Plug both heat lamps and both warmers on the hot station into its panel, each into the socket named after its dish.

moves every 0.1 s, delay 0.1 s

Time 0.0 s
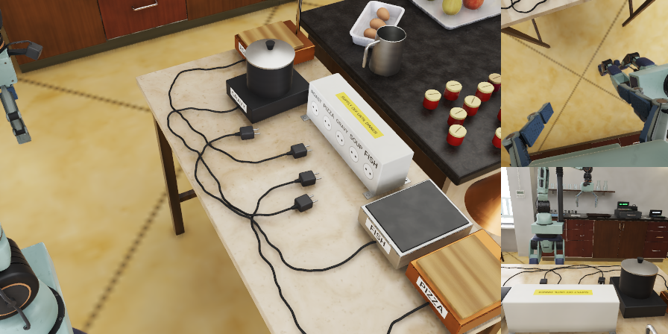C547 R373696466499600499544500410138e391611382

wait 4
Re506500501
hold
hold
hold
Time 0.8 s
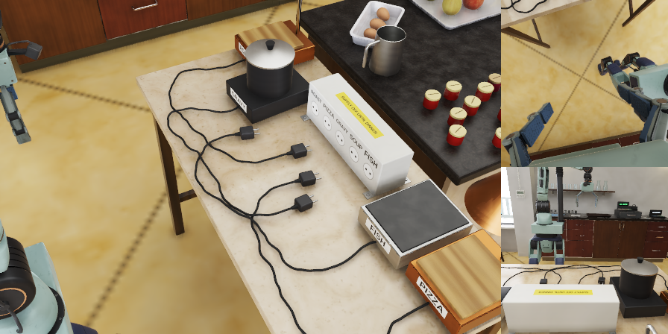C547 R373696466499600500544500410138e393611382

B501500500
B506503500
B515509500
B525515500
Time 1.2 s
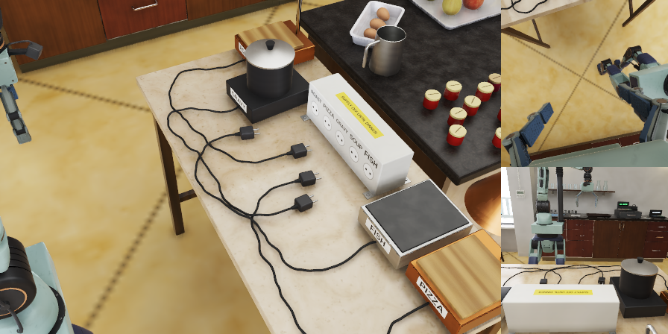C547 R374696467499600500544500410138e393611383

B535520499
B543525499
B549528499
B554531499
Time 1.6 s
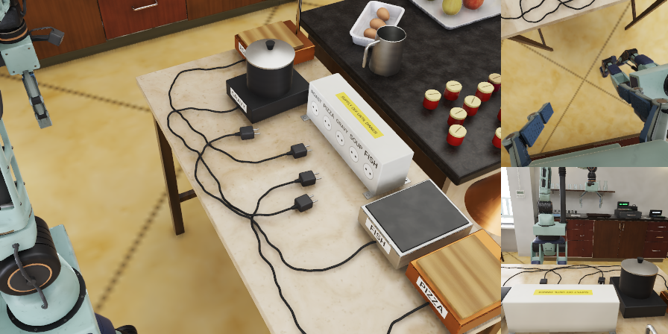C547 R383696480499600500544500410138e402611396

B557533499
B557533499
B557533499
B554531499
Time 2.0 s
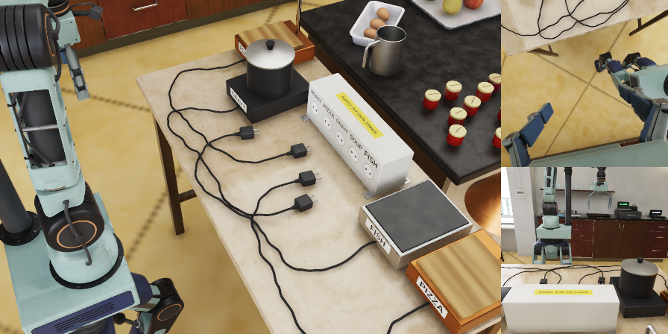C547 R399696504499600500544500410138e418611419

B548528500
B541524500
B534520499
B525514499
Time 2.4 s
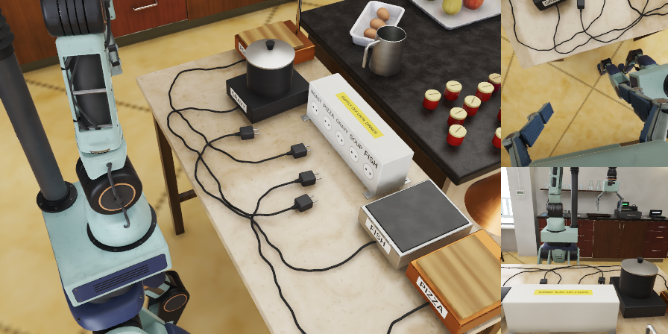C547 R413696524499600499544500410138e432611440

B516509500
hold
R499500499
hold
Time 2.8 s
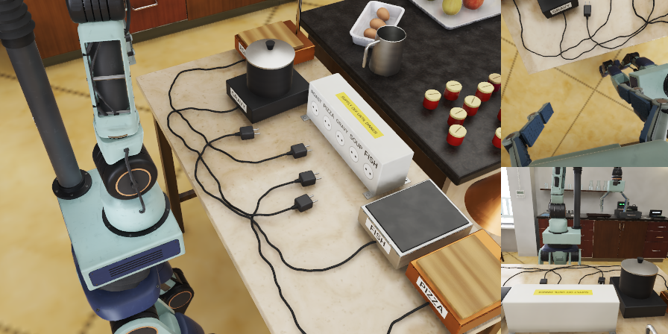C547 R418697532499600499544500410138e437611447

hold
hold
hold
R501501500500500500460
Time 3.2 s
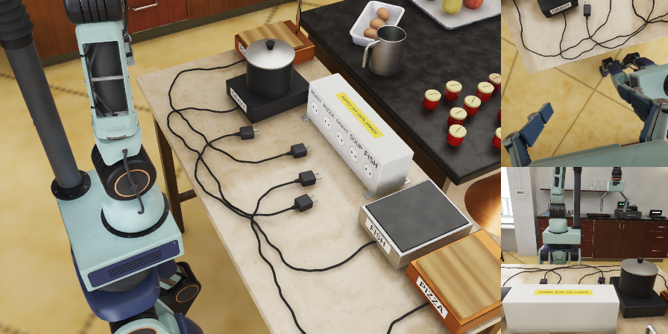C547 R418697531499600499544500410138e436611447

R505504501500500500460
R512508501500501500460
R523515502500502500460
R533522504500502500460
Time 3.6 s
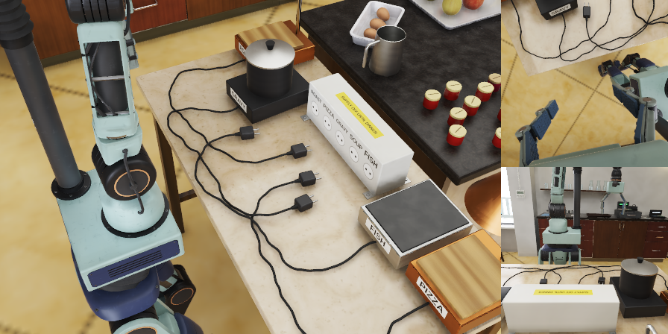C547 R421699532499600499543500410114e437611447

R541528505500503500460
R544531506500504500466
R544531505500505500500
R544531505501505499500
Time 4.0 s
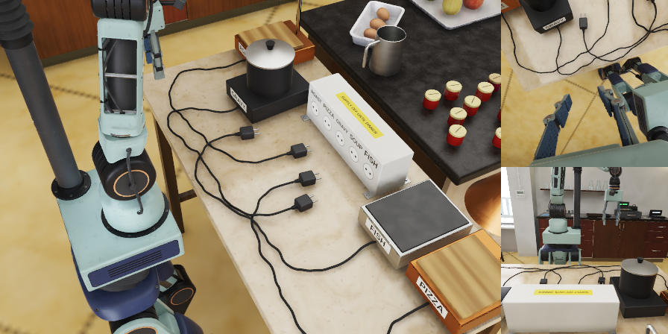C547 R439712534499600499538499408059e447612451

R545532505501505499500
R544533505500505499500
R544535506500506499500e534514514
R543535506501506499500
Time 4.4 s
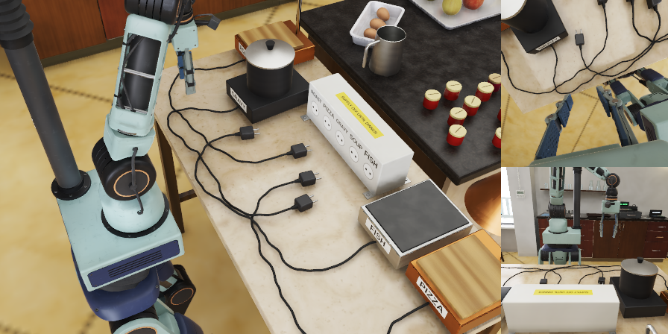C547 R458726536499600499531499405058e460616457

R542535505501505499500
R540535505501505499500
R540538505501505499500
R538538504501504499500
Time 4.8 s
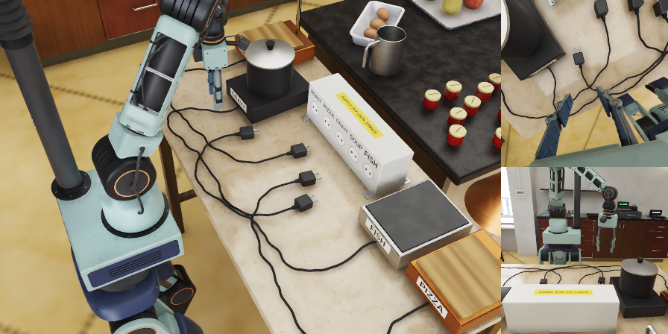C547 R476742539499600499523500403058e473624464

R534537504500503499500
R529534504500503499500e523521513
R521525503
R512515501501501499500
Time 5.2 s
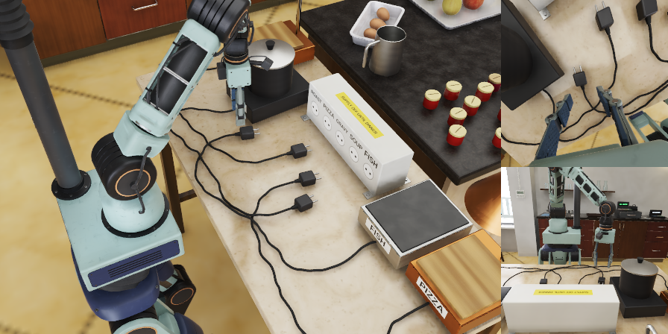C547 R490757540499600499518499402058e484633470

R505506501
hold
hold
hold
R500500500
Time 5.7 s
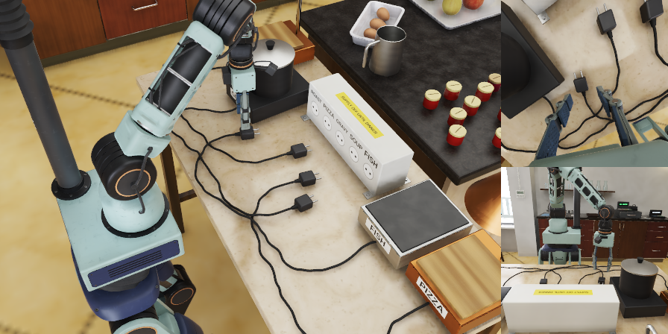C547 R492760541500600500518500402058e487635472

R500501500
R500505501
R499510503
R499519504
R500528504500501500500
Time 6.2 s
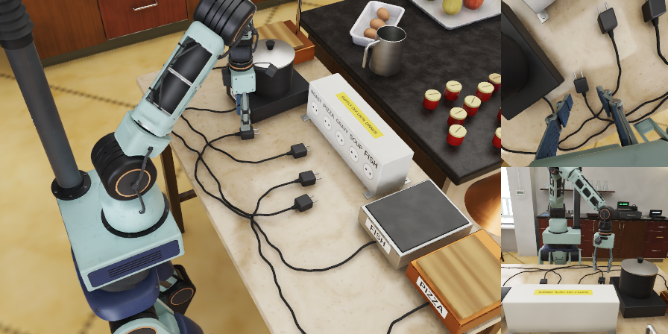C547 R492762541500600500518500402058e487636473

R500530502
R500526500
R500519500
R500512500
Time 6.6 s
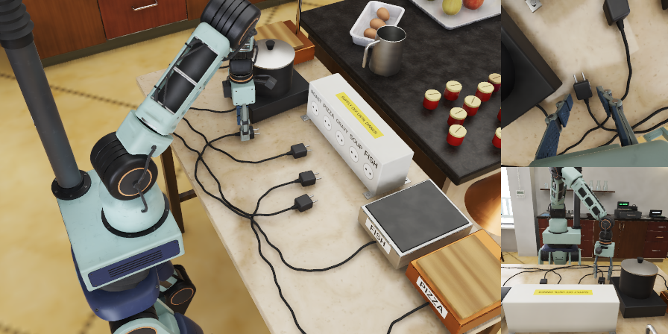C547 R492774542500600500517500401058e489642479

R500505500
R500501500
hold
hold
R500492500
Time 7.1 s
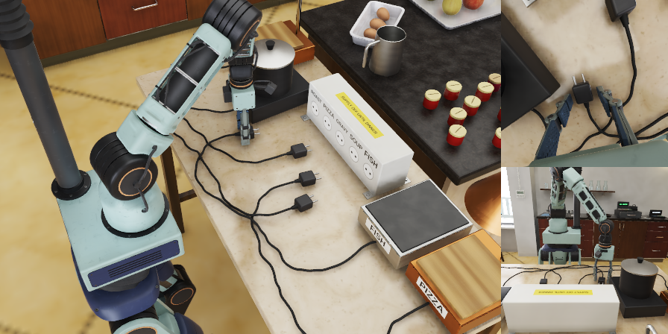C547 R492777542500600500517500401058e490644481

R500483500
R500471499e497487485
R500464499
R501467499
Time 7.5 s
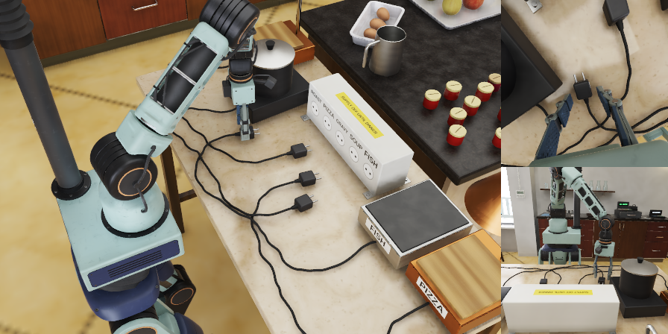C547 R492770542501600500517500401058e489641477

R501478499
R502490499
hold
hold
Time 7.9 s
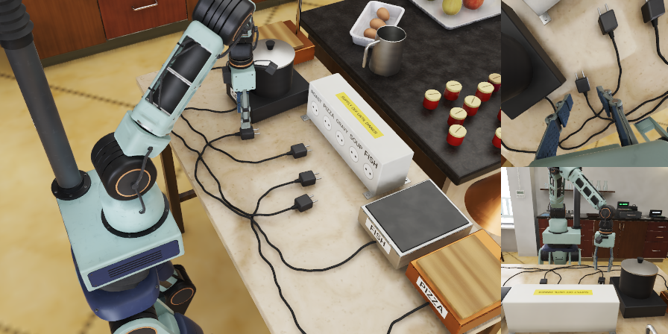C547 R492760542501600500517500401058e486636472

hold
R499505501
R499511501
R499521501
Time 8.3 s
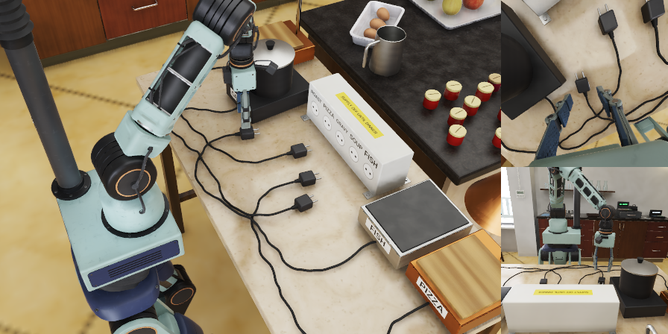C547 R492760542500600500517500401058e487636473

R499528500
R499529500
R500526500
R500519500
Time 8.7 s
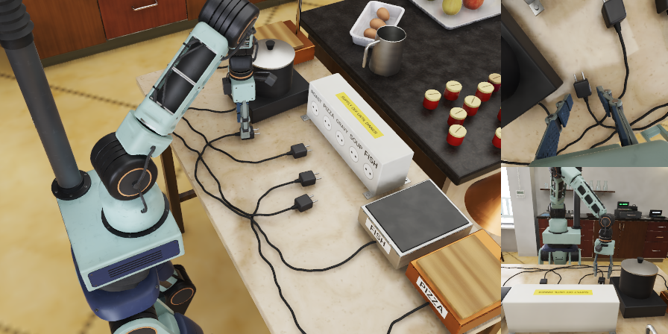C547 R492771542500600500517500401058e489641478

R500512501
R500505500
Re504502498
R500500500
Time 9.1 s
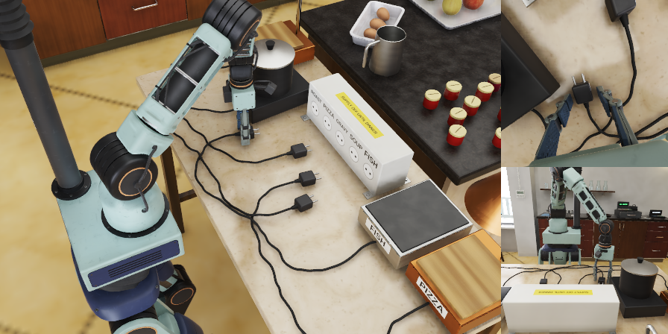C547 R492777542500600500517500401058e490644481

hold
R500499500
R500492500
R500484500
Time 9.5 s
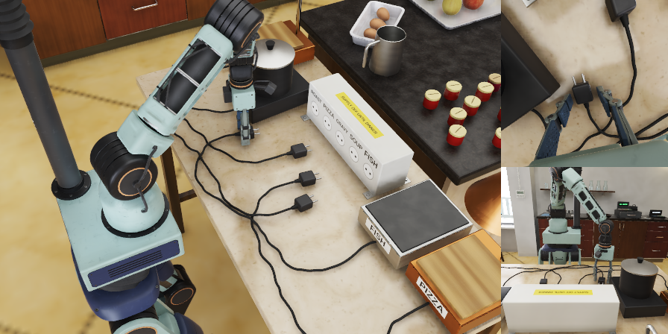C547 R492777542500600500517500401058e491644480

R500471500
R500463500
R501468499
R503479498
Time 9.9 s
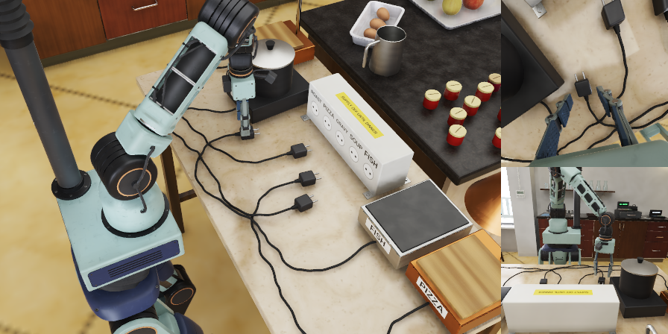C547 R492766542501600500517500401058e488638475

R502491499
hold
hold
hold
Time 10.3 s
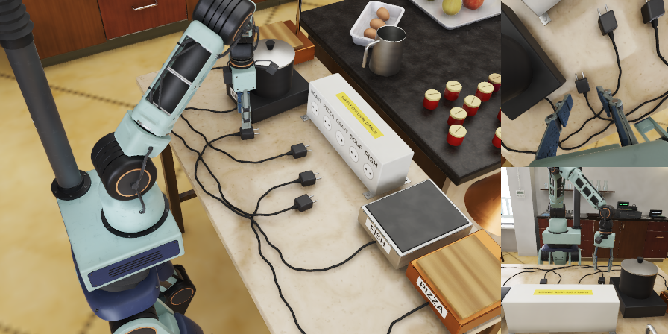C547 R492760542500600500517500401058e486636472

R499504500
R499510501
R499520501
R499528501
